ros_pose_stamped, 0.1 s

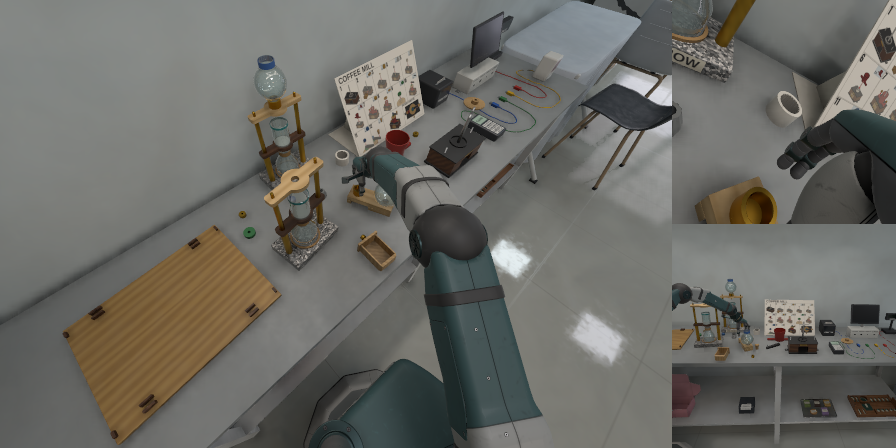R 441 650 86, 0 0 -100, 52 85 0, 67, tips 15 7 124, 21 88 126, 4 90 125. Base. Head 50 57. Camera -15 227 788, 35 42 -84, 77 -64 0
pose: {position: {x: 0.4414, y: 0.6499, z: 0.0861}, orientation: {x: 0.270, y: 0.963, z: 0.000, w: 0.002}}
gripper: {position: 0.0667}
thumb: {thumb_x: 0.0152, thumb_y: 0.0073, thumb_z: 0.1245}
index: {index_x: 0.0211, index_y: 0.0880, index_z: 0.1255}
middle: {middle_x: 0.0039, middle_y: 0.0900, middle_z: 0.1254}
base: {forward: 0.0000, left: 0.0000, turn_left: 0.000}
head: {pan: 0.873, tilt: 0.996}

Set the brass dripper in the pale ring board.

pose: {position: {x: 0.4421, y: 0.6508, z: 0.0666}, orientation: {x: 0.271, y: 0.963, z: 0.003, w: 0.003}}
gripper: {position: 0.0563}
thumb: {thumb_x: 0.0153, thumb_y: 0.0118, thumb_z: 0.1244}
index: {index_x: 0.0211, index_y: 0.0834, index_z: 0.1255}
middle: {middle_x: 0.0039, middle_y: 0.0846, middle_z: 0.1254}
base: {forward: -0.0001, left: 0.0000, turn_left: 0.000}
